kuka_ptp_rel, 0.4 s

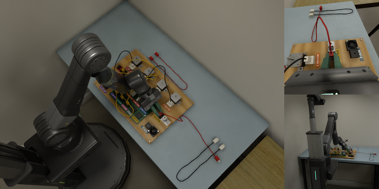R joints 8 50 111 -76 43 152, 480 -220 44, 0 -67 -75, -100 1 0, 13. Torso joints 431. Base. Camera 230 -498 1237, 20 32 -93, 74 -67 -7

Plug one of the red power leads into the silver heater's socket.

PTP_REL {A1 0.07, A2 -0.01, A3 -0.01, A4 0.11, A5 -0.10, A6 -0.15}
GRIP(26.9)
